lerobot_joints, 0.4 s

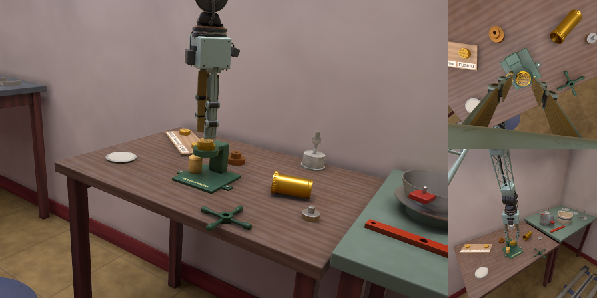R joints 57 47 112 1 21 -16, 424 -608 922, 1 -1 -100, -66 -75 0, 59. Torso joints 238. Camera -471 -1132 1198, 84 44 -31, 48 -87 7
{"j1.pos": 57.2, "j2.pos": 46.6, "j3.pos": 111.7, "j4.pos": 0.7, "j5.pos": 20.6, "j6.pos": -16.2, "grip.pos": 33, "t1.pos": 238.4}

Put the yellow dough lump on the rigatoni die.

{"j1.pos": 55.5, "j2.pos": 43.5, "j3.pos": 122.1, "j4.pos": 5.3, "j5.pos": 3.9, "j6.pos": -6.9, "grip.pos": 35, "t1.pos": 238.3}
